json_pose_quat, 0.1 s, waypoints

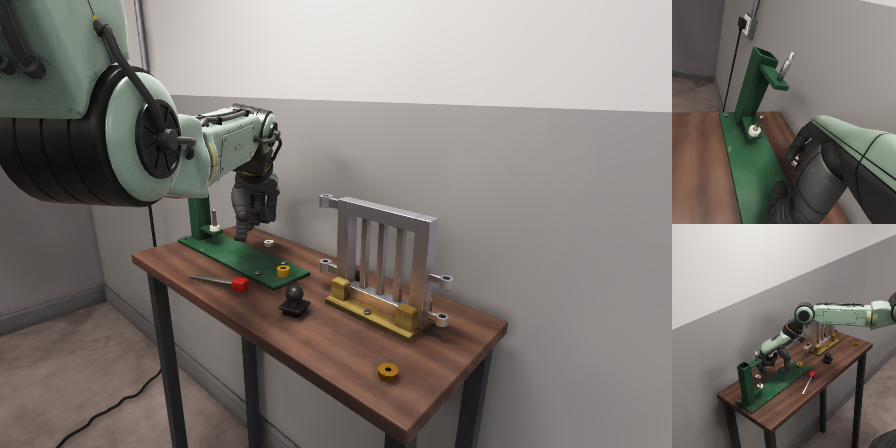R 560 349 760, -6 10 -99, 81 59 1, 20, tips 22 29 129, 23 83 130, 8 52 89, -13 49 79. Camera 58 -261 1043, 76 57 -31, 61 -79 2
{"arm": {"position": [0.560, 0.349, 0.760], "rotation": [0.052, -0.454, -0.889, -0.031], "gripper": 0.020, "thumb": [0.022, 0.029, 0.129], "index": [0.023, 0.083, 0.130], "middle": [0.008, 0.052, 0.089], "ring": [-0.013, 0.049, 0.079]}}

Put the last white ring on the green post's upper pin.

{"arm": {"position": [0.591, 0.354, 0.757], "rotation": [-0.012, -0.340, -0.940, 0.000], "gripper": 0.021, "thumb": [0.023, 0.028, 0.129], "index": [0.023, 0.084, 0.130]}}
